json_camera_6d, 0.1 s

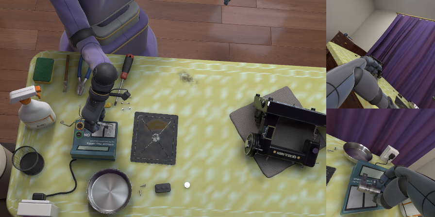R -220 47 1248, -3 40 92, -55 76 -34, 13, tips 17 25 106, 26 54 106, 7 54 106. L 192 -425 1384, -53 80 -29, -84 -43 33, 83, tips 17 11 104, 26 -92 107, 7 -92 107. Camera 1302, 7 -34 -94
{"right": {"position": [-0.220, 0.047, 1.248], "rotation": [0.833, 0.518, -0.195, -0.552, 0.759, -0.345], "gripper": 0.013, "thumb": [0.017, 0.025, 0.106], "index": [0.026, 0.054, 0.106], "middle": [0.007, 0.054, 0.106]}, "left": {"position": [0.192, -0.425, 1.384], "rotation": [-0.140, -0.412, -0.900, -0.839, -0.433, 0.329], "gripper": 0.083, "thumb": [0.017, 0.011, 0.104], "index": [0.026, -0.092, 0.107], "middle": [0.007, -0.092, 0.107]}}

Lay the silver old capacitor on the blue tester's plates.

{"right": {"position": [-0.220, 0.049, 1.252], "rotation": [0.833, 0.517, -0.196, -0.552, 0.759, -0.345], "gripper": 0.001, "thumb": [0.020, 0.033, 0.104], "index": [0.026, 0.049, 0.104], "middle": [0.007, 0.052, 0.105]}, "left": {"position": [0.192, -0.425, 1.384], "rotation": [-0.142, -0.413, -0.899, -0.838, -0.433, 0.331], "gripper": 0.083, "thumb": [0.017, 0.011, 0.104], "index": [0.026, -0.092, 0.107], "middle": [0.007, -0.092, 0.107]}}
